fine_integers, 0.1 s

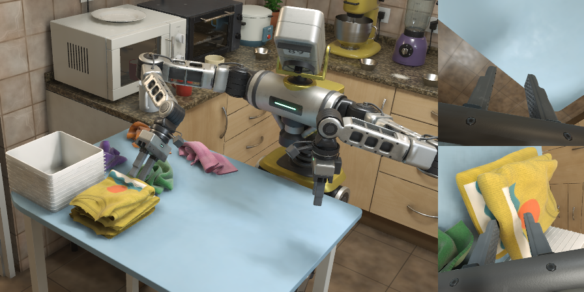R 528 -216 89, 71 3 -71, 71 3 71, 35. L 347 257 142, -1 0 -100, -85 -53 1, 40. Base. Camera 1507 774 906, -72 -52 -46, -61 79 6
52837,-21611,8929,17330,17971,7424,3459,34679,25665,14246,27398,-15273,-73,3963,0,0,0

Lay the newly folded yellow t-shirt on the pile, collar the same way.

51441,-21717,9403,17346,17980,7389,3959,34686,25668,14236,27399,-15274,-72,3963,13,-1,0
